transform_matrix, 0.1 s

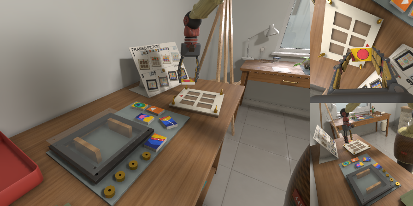R 536 -503 956, 0 1 -100, 98 18 0, 69. Base. Camera 490 336 1218, 24 -86 -44, -97 -26 -1
matrix: -0.182 0.983 0.000 0.536 0.983 0.182 0.012 -0.503 0.011 0.003 -1.000 0.956; gripper: 0.069
base: 0.000 0.000 0.000

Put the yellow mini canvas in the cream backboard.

matrix: 0.114 0.993 -0.003 0.508 0.993 -0.114 0.007 -0.533 0.006 -0.004 -1.000 0.946; gripper: 0.064
